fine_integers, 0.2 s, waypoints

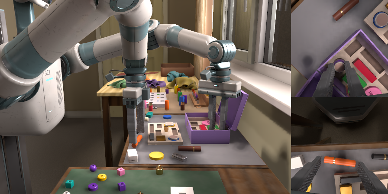R 427 -95 766, 0 0 -100, 24 97 0, 87. L 699 -78 775, 0 1 -100, -80 60 1, 24. Base. Camera 466 -917 1091, -1 97 -23, 100 1 -2
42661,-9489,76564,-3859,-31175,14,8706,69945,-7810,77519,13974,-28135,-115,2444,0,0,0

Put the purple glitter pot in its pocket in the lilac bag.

42649,-9471,76565,-3857,-31176,29,8706,69965,-7743,77335,13975,-28148,-91,1849,12,11,0
